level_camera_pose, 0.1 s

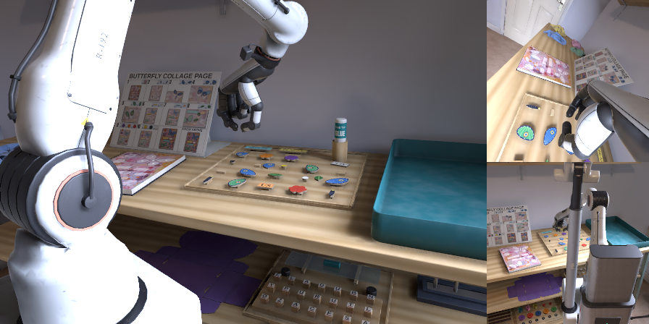R -16 219 933, 2 100 2, -73 0 68, 2, tips 24 49 155, 26 84 157, 9 61 105, -14 57 94, -30 56 84. Base. Camera 353, -1 31 95, 100 4 0
R496555483502600502427500568002t500500500i500500500m500500500r500500500l500500500 B500500500

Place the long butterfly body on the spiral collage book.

R486559480501600501417500556002t500499500l500500499
